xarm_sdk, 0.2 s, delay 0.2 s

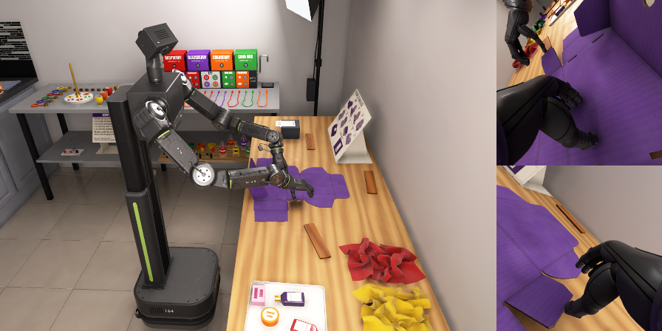R 679 -162 60, 21 15 -97, 93 28 24, 52, tips 5 6 104, 18 71 105, 3 70 105, -11 71 102, -23 73 92. L 569 55 15, 1 0 -100, -26 97 0, 50, tips 13 -7 104, 18 -70 105, 3 -70 105, -10 -71 102, -23 -72 92. Base. Camera 568 -1558 1037, -7 86 -51, 100 7 -3
right.set_servo_cartesian([678.9, -161.8, 60.3, 166.0, -4.4, 108.0])
right.set_gripper_position(547)
right.move_thumb(5.4, 5.9, 103.8)
right.move_index(17.7, 70.8, 105.1)
right.move_middle(3.5, 70.0, 104.8)
right.move_ring(-10.5, 70.6, 102.5)
right.move_little(-23.1, 73.1, 92.0)
left.set_servo_cartesian([569.4, 55.2, 14.6, -179.7, 0.3, -164.9])
left.set_gripper_position(530)
left.move_thumb(12.6, -7.3, 104.2)
left.move_index(17.6, -70.1, 105.2)
left.move_middle(3.3, -70.1, 104.9)
left.move_ring(-10.4, -71.4, 102.2)
left.move_little(-23.1, -72.5, 91.8)
base.move(0.0, 0.0, 0.0)

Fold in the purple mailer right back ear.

right.set_servo_cartesian([676.9, -91.2, 74.5, 165.6, -15.9, 110.5])
right.set_gripper_position(491)
right.move_thumb(23.7, 11.8, 104.2)
right.move_index(17.3, 70.2, 105.0)
right.move_middle(3.5, 70.2, 104.8)
right.move_ring(-10.5, 70.7, 102.5)
right.move_little(-22.6, 72.9, 92.0)
left.set_servo_cartesian([567.5, 56.7, 7.5, -180.1, 0.0, -164.8])
left.set_gripper_position(559)
left.move_thumb(14.7, -7.1, 104.7)
left.move_index(18.0, -69.9, 105.3)
left.move_middle(3.3, -75.1, 106.0)
left.move_ring(-10.5, -71.6, 102.2)
base.move(0.0, 0.1, 0.0)
